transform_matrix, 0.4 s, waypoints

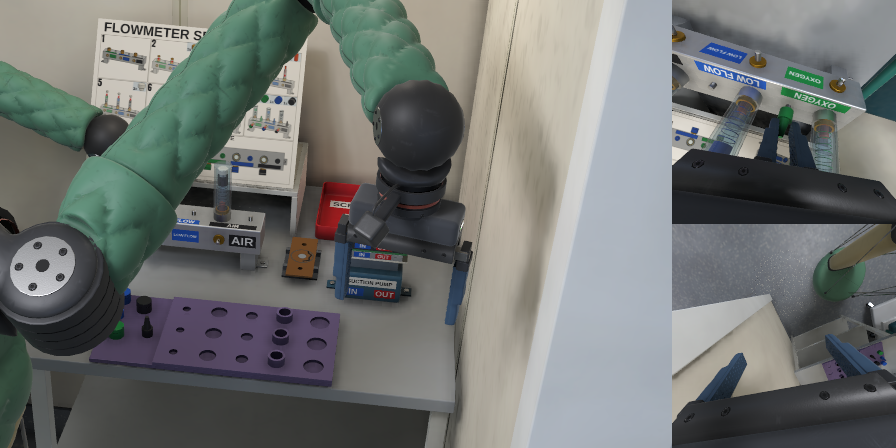R 80 -649 564, 0 0 -100, 0 100 0, 110. L 796 0 141, 56 4 -83, -20 97 -9, 15. Base. Camera -871 -811 1272, 82 20 -54, 28 -96 7
right matrix: -1.000 0.000 -0.002 0.080 0.000 1.000 0.002 -0.649 0.002 0.002 -1.000 0.564; gripper: 0.110
left matrix: -0.803 -0.203 0.561 0.796 -0.219 0.975 0.039 0.000 -0.554 -0.092 -0.827 0.141; gripper: 0.015
base: 0.000 0.000 0.000

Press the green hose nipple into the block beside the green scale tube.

left matrix: -0.803 -0.203 0.560 0.796 -0.219 0.975 0.039 0.000 -0.554 -0.092 -0.827 0.138; gripper: 0.000
